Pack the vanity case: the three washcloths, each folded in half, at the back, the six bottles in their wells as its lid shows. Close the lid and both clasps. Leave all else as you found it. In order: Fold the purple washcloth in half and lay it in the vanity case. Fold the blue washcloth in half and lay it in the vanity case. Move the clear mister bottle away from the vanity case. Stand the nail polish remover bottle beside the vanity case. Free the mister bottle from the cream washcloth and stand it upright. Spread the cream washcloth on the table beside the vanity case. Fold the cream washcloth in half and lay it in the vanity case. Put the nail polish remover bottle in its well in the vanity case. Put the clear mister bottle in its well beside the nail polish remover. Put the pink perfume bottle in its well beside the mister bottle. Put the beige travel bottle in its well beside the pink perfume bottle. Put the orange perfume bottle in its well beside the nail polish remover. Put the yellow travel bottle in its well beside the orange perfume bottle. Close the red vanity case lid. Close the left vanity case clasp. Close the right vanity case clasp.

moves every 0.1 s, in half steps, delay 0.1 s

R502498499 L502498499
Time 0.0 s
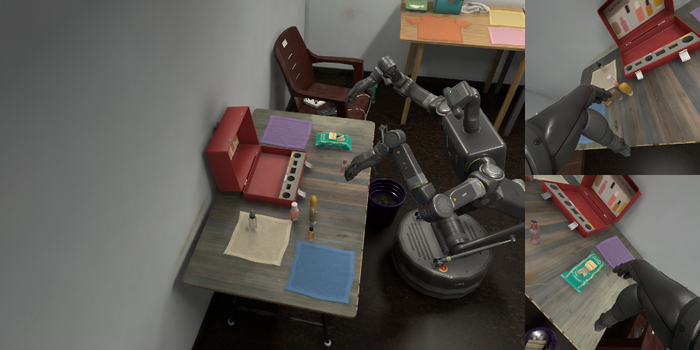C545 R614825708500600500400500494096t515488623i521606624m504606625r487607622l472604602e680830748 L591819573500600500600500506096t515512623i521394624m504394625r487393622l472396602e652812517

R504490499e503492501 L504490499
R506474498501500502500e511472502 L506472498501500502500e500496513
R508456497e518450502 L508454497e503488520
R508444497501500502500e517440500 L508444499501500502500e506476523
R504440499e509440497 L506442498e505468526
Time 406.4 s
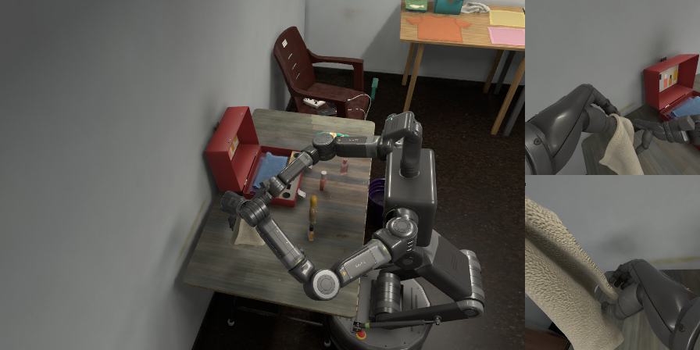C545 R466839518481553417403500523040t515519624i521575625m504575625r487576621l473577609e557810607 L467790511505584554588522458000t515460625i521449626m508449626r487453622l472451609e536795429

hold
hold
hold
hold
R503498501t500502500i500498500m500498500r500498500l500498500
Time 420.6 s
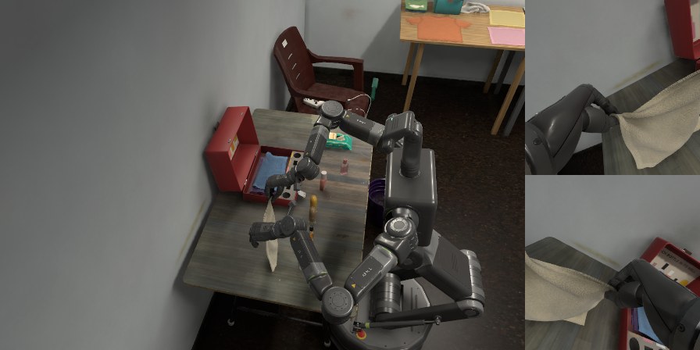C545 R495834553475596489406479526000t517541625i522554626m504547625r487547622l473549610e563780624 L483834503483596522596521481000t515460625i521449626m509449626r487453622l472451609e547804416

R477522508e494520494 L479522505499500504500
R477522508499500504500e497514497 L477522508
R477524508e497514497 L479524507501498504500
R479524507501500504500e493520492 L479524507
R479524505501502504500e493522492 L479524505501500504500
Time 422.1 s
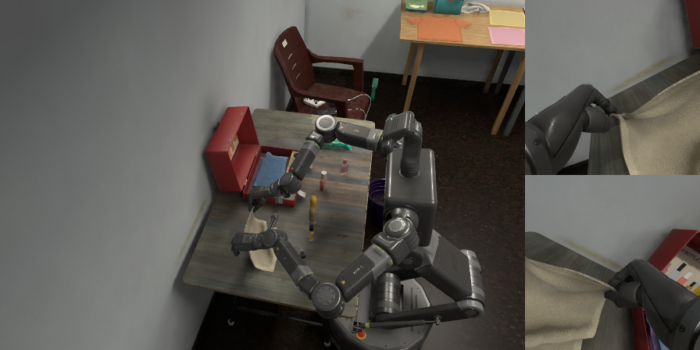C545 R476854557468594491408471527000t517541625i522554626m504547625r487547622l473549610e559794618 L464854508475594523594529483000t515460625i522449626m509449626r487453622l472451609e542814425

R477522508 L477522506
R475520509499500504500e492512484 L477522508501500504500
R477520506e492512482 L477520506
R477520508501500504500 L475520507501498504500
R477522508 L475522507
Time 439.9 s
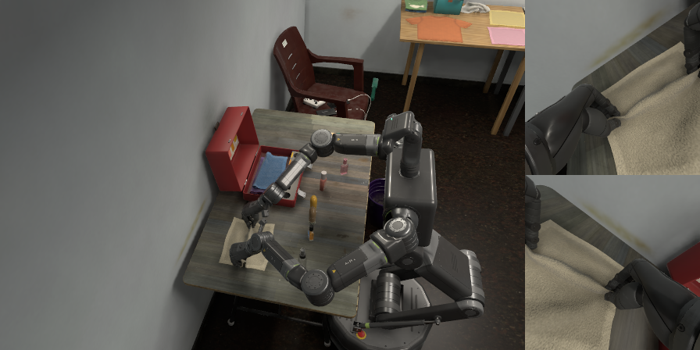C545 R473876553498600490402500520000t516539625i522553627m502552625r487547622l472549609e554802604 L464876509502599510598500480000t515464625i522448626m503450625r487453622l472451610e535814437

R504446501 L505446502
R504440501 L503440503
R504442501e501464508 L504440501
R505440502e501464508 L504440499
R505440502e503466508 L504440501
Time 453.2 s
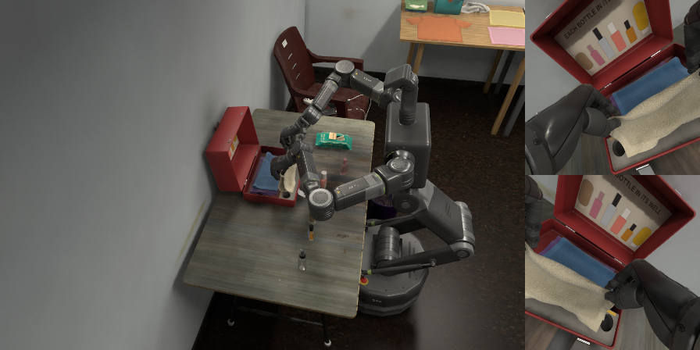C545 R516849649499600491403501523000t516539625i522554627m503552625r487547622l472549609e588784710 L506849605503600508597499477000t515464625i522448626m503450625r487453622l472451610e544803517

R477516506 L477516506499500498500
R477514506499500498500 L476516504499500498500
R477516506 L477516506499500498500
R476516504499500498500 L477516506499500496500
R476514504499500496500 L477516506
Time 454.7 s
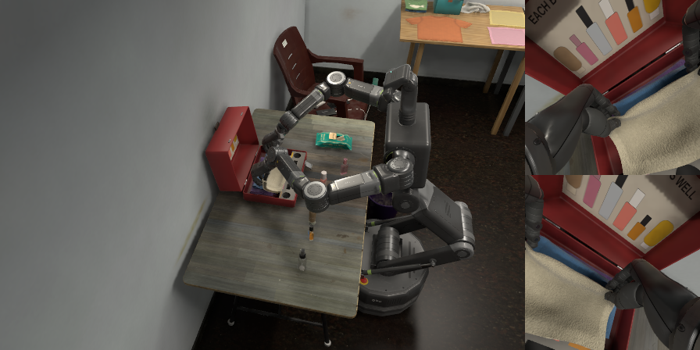C545 R495863654509599489403511523000t516539625i522554627m503552625r487547622l472549609e578792698 L485863610513599506596489476000t515464625i522448626m503450625r487453622l472451610e541807533

R477512506499500498500 L477512506499500498500
R480508505499500498500 L480510505
R485506505499500498500 L486506503499500498500
R490504501 L491504503
R494502502 L494502502
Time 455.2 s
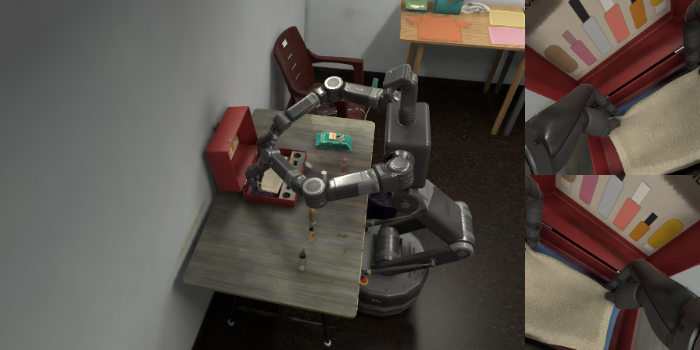C545 R490866655511599488403514522000t516539625i522554627m503552625r487547622l472549609e576795694 L480866612515599505596486476000t515464625i522448626m503450625r487453622l472451610e541808537

R498500501500500500500
hold
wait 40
Rt506545473
Rt504535482i497479490m501494496r500505500l499504501 Lt504464482i498518491m502506496r500496501l499496500
Rt501510495i499499498m501506499r500510500l498510501 Lt501488495i499498499m501493499r500489501l497487501
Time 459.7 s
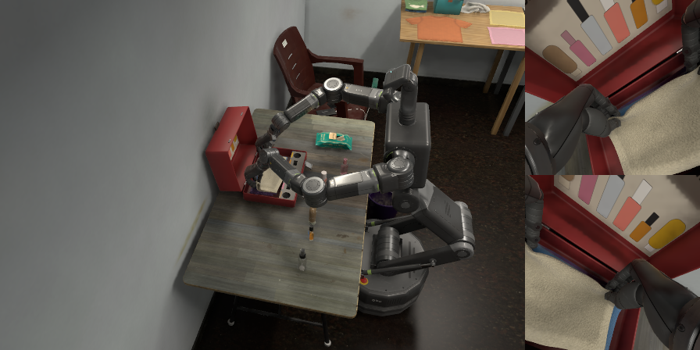C545 R489867656511599488403514522000t516539625i522554627m503552625r487547622l472549609e575796693 L479867612515599505596486476000t515464625i522448626m503450625r487453622l472451610e541808538

Rt499488499i499512499m501514500r500519500l499519501 Lt500508499i500486499m501484500r500484500l499482500
Rt500484500i499516500m501515501r500514500l500514500 Lt501513500i501483500m501485500r500483500l501484500
Rt500482500i499514498m500513501r500509500l501508499 Lt500515501i501486499m500487501r500489499l502492499
Rt500492500i500505499m500505500r500506500l501505499 Lt500507501i500495500m500495501r500494500l501495499
Rt500499500m500501500r500504500 Lt500501500m500499500r500498500
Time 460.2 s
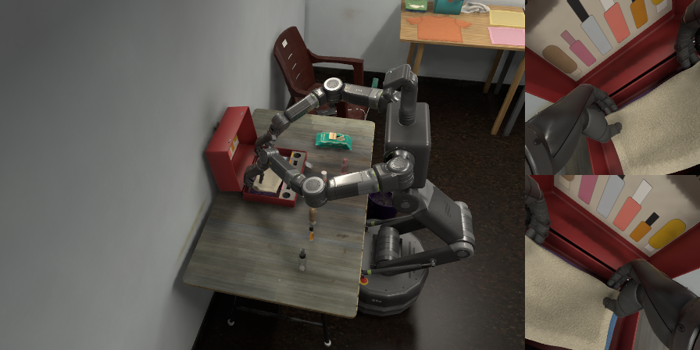C545 R489867656511599488403514522028t515526624i521569626m504568625r487565622l471567610e575796693 L479867612515599505596486476028t515474624i521431626m504432625r487433622l472431610e541808538

Ri500498501l501503500 Li500502500
hold
Ri500499500
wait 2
Rm499501501 Lm500500501
hold
R502492499 L502492499
R502486499 L502486499
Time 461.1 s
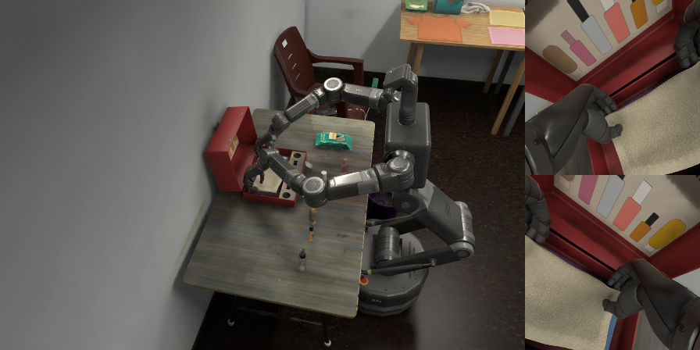C545 R489866655511599488403514522029t515525624i521568625m504569626r487569622l473571609e575796693 L479867612515599505596486476029t515475624i521431625m504431626r487431622l472429609e541808538

R503476501501500502500 L500476500501500502500
R504466501501500504500m501500499 L502466499501500504500m500500499
R507454502502500506500 L505454496502500506500
R513446500502500506500e510468516 L511446494502500506500
R520442497503500508500e514464521 L516444492503500508500
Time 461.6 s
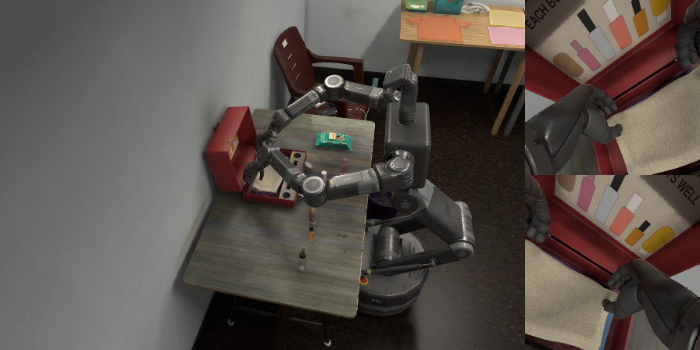C545 R490858656508599489403511522029t515525624i521568625m504569625r487569622l473571609e577790697 L479858611512599506597490476029t515475624i521431625m504432625r487431622l472429609e540805535

R527442497503502509500e517466526 L524442490503500509500e500472468
R531444498501502510500e522468528 L529442486503500509500
R533446497501500510500 L528444484501498510500
R536452494503502508500 L529450479500498506500
R535456492501504504500 L529452473501500504500
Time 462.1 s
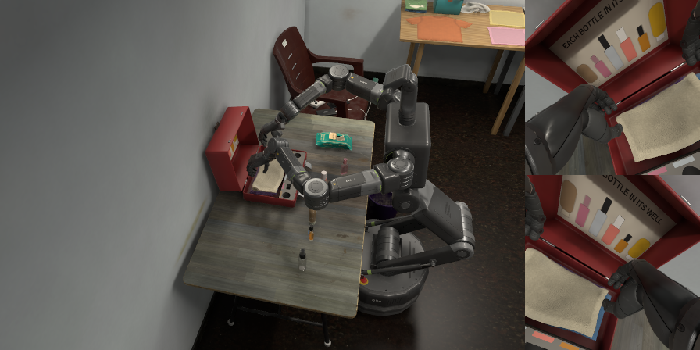C545 R496844655499600491403501523029t515525624i521568625m504569625r487569622l473571609e583781704 L485844608503600508597499477029t515475624i521431625m504431625r487431622l472429609e541798525

R538460493503506501500 L529458467
R542464492502508499500 L529460460498500501500
R543466489502510499500 L530462458
R542468492501510497500 L529464456
R542468492501508497500e509472501 L529464456498500501500
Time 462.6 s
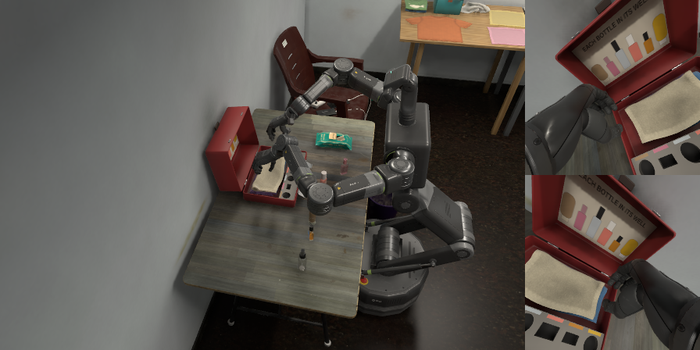C545 R507835653497600493405500530029t515525624i521568625m504569625r487569622l473571609e587776707 L492834599502600508597500477029t515475624i521431625m504431625r487431622l472429609e544794514

R544470491502508499500 L529464456
R543470489502508499500 L529466456497500499500
R543474489501508497500 L529470454497500499500
R539476491501508497500 L526472453
R539480491502508499500 L525476449496502501500
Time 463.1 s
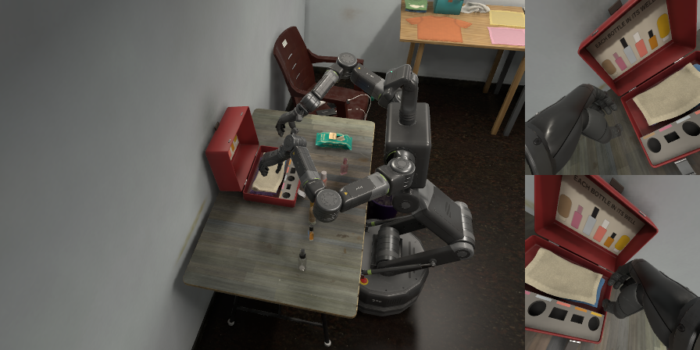C545 R518827651498600495407500538029t515525624i521568625m504569625r487569622l473571609e589770708 L500825586501600506597500477029t515475624i521431625m504431625r487431622l472429609e550791503

R537486491502508499500 L524482447e527486457
R537490491504506499500 L523486445497500499500
R535494490503506497500 L521490444497500499500
R532496489501506497500e499484492 L520492442
R533498491502506499500e500486494 L520494440496500501500
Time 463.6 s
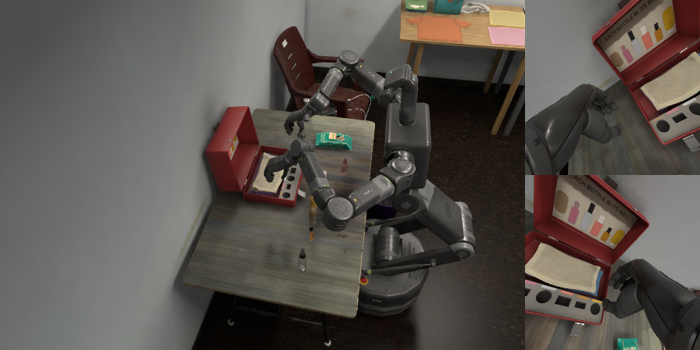C545 R526825649498600497410500543029t515525624i521568625m504569625r487569622l473571609e590768708 L505822573501600504597500476029t515475624i521431625m504431625r487431622l472429609e557789493

R533498491502506499500 L520494440
R533500491502506499500 L518494443497500499500
R533498491501506497500 L518494443497500499500
R533498493501506497500 L518494443
R532498493502506499500 L518494447498500501500
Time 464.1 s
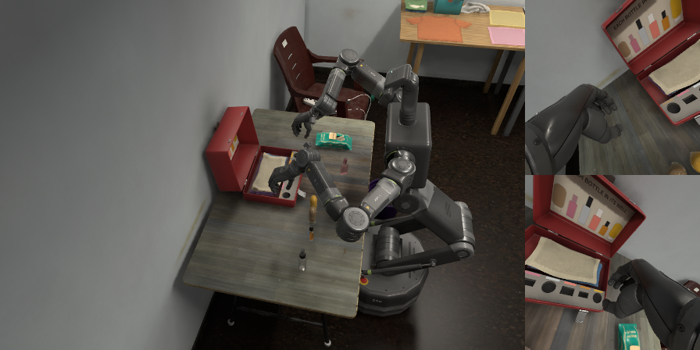C545 R534825646499600498412500548029t515525624i521568625m504569625r487569622l473571609e590766706 L509821557501600502597500476029t515475624i521431625m504431625r487431622l472429609e568789481

R527498493502504499500 L516494454
R521498495502504499500 L513494464498500501500
R514498497 L509496476
R510498499 L506496485498500501500
hold
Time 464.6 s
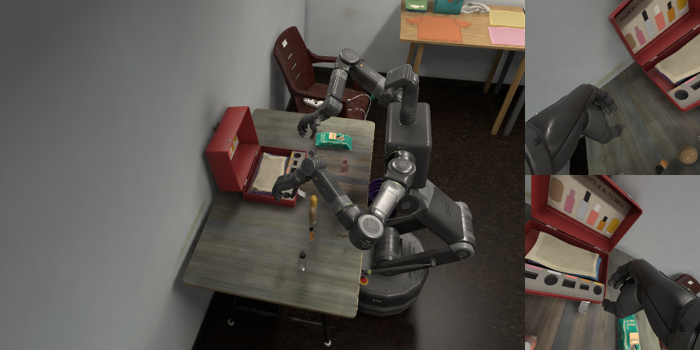C545 R540825644500600500414500552029t515525624i521568625m504569625r487569622l473571609e589765705 L512820546500600501597500476029t515475624i521431625m504431625r487431622l472429609e577789474

L504496499
hold
L503498501
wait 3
L503496503
hold
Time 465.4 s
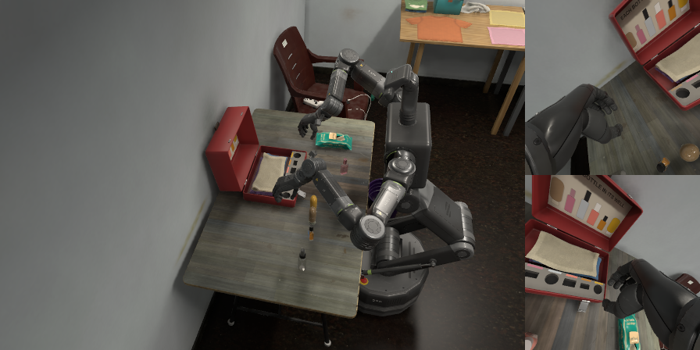C545 R541825644500600500414500552029t515525624i521568625m504569625r487569622l473571609e589764705 L513820545500600500597500476029t515475624i521431625m504431625r487431622l472429609e578789474

hold
L503498501
hold
B498502500
B491510500
R504498501 B481522500
B471532499
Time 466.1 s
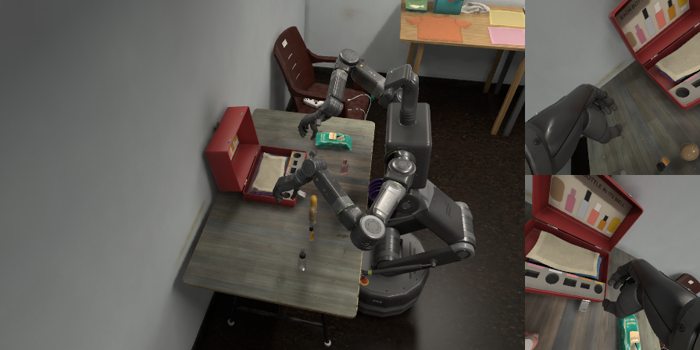C545 R542825642500600499414501552029t515525624i521568625m504569625r487569622l473571609e592764700 L514820543500600500597500476029t515475624i521431625m504431625r487431622l472429609e581789469

B465538499
B463540500
B465539500
B471533499
B480522500
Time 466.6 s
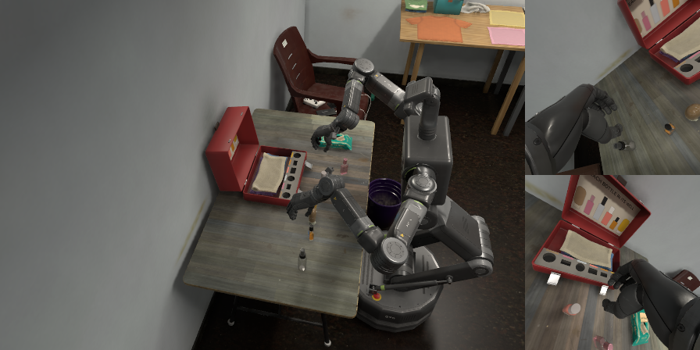C545 R557824616500600500415500552029t515525624i521568625m504569625r487569622l473571609e605765676 L528820517500600501597500476029t515475624i521431625m504431625r487431622l472429609e594789445

B491510500
hold
hold
hold
hold
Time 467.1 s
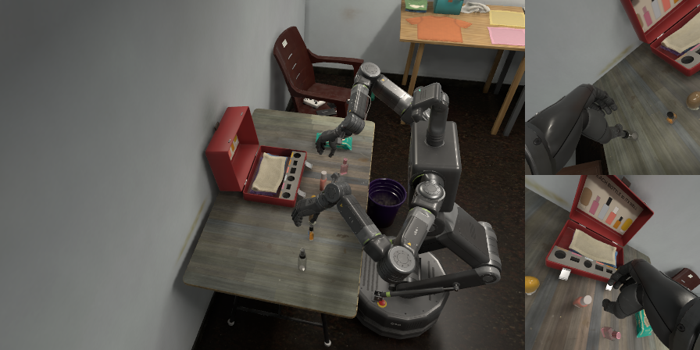C545 R559825613500600500415500552029t515525624i521568625m504569625r487569622l473571609e607765674 L530820514500600500597500476029t515475624i521431625m504431625r487431622l472429609e595789442

hold
hold
hold
hold
R503502501t500495500i500505500m500505500r500505500l500505500 L502500499t500505500i500495500m500495500r500495500l500495500
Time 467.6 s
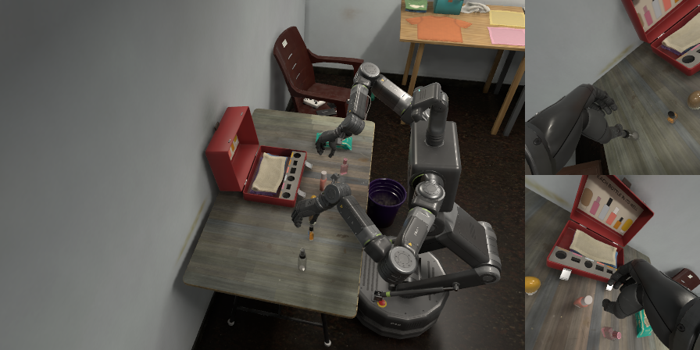C545 R559825612500600500415500552029t515525624i521568625m504569625r487569622l473571609e607764673 L530820513500600500597500476029t515475624i521431625m504431625r487431622l472429609e595789442

R502504499t500490500i500510500m500510500r500510500l500510500 L502504493t500510500i500490500m500490500r500490500l500490500
R503512497i500509500 L501512489
R502520499500502500500 L499520485
R502528499 L497528480
R499534498500502500500 L498532475
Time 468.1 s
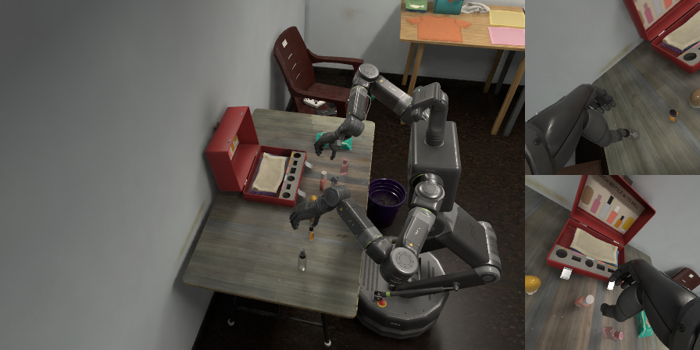C545 R559828612500600500415500552048t515516624i521578625m504579625r487579622l473581609e606766673 L530823511500600500597500476048t515484624i521422625m504422625r487421622l472419609e597790441

R501538497500502500500 L497536473
R501540497 L496540470
R501542497498502501500 L496542472498498501500
R501542497500504500500e486516490 L497540473
R501542497 L497542480
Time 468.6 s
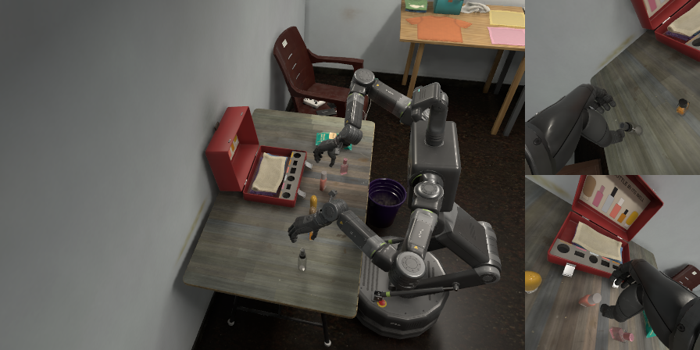C545 R558840611500600500416500554049t515515624i521579625m504579625r487579622l473581609e601773671 L528835503500600500597500477049t515485624i521421625m504422625r487421622l472419609e604792437

R501540497 L499546485
R502540499 L499548492
R501540502 L501548497
R501540502 L503548501
R503536501 L503546501
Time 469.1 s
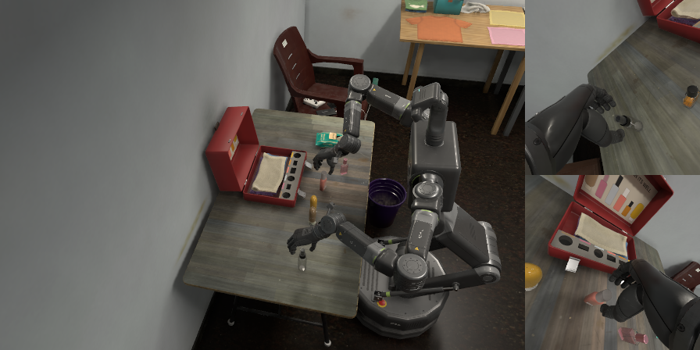C545 R558851610500600500416500555049t515515624i521579625m504579625r487579622l473581609e599779669 L527848500500600500597500477049t515485624i521421625m504422625r487421622l472419609e606794437

R503530501 L503538501
R503522501 L503528501
R503516501 L503518501
R503510501e497500497 L501510502
hold
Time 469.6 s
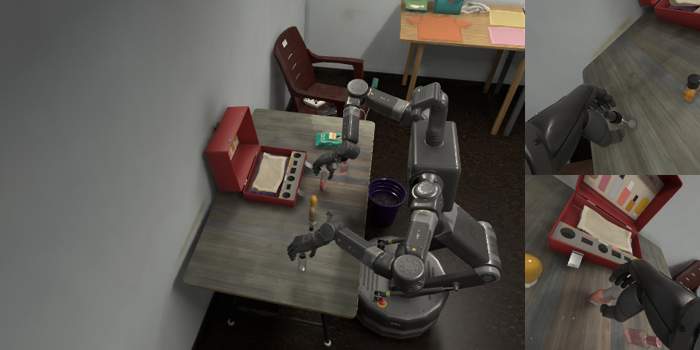C545 R558858610500600500417500555049t515515624i521579625m504579625r487579622l473581609e598783669 L527856500500600500597500477049t515485624i521421625m504422625r487421622l472419609e605795437

L503500501
hold
hold
Rt500505500i500495500m500496500r500495500l500496500
hold
Rt500505500i500495500m500496500r500495500l500496500
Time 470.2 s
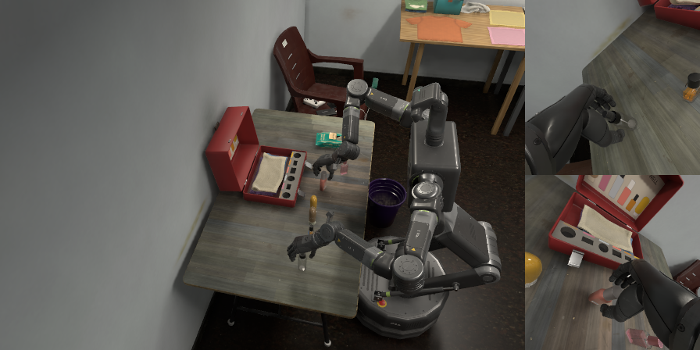C545 R558858610500600500416500555044t515517624i521576625m504577625r487576622l473579609e598783668 L527857500500600500597500477049t515485624i521421625m504422625r487421622l472419609e605796437

Rt500504500i500495500m500496500r500494500l500496500
Rt500504500i500495500m500496500r500494500l500496500
Ri500495500m500496500r500494500l500496500
Rt500504500i500495500m500496500r500494500l500496500
Rt500504500i500495500m500496500r500494500l500496500
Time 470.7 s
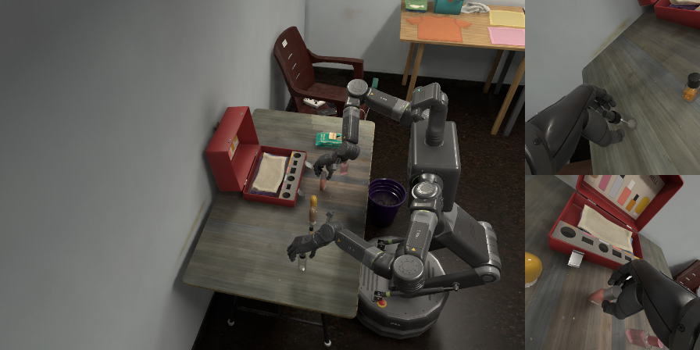C545 R558858610500600500416500555032t515523624i521569625m504571625r487568622l473573609e598783668 L527857500500600500597500477049t515485624i521421625m504422625r487421622l472419609e605796437

Rt500504500i500495500m500496500r500494500l500495500
Rt499504500i500495500m500496500r500494500l500495500
Rt499504500i500495500m500496500r500494500l500495500
Rt500499500i500499500m500496500r500494500l500495500
Rt500499500m500496501r500494500l500495500
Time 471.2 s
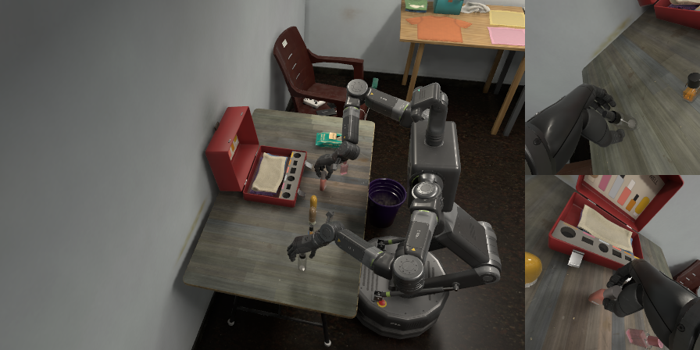C545 R558858610500600500416500555021t515527625i521562626m504564625r487558622l473565609e598783668 L527857500500600500597500477049t515485624i521421625m504422625r487421622l472419609e605796437

Rt500504499i500497499m500501500r500500499l500494500
Rt501511498i500494499m500500499
Rt501511498
Rt501510498i500494498m500498499
Ri499493498m500497499
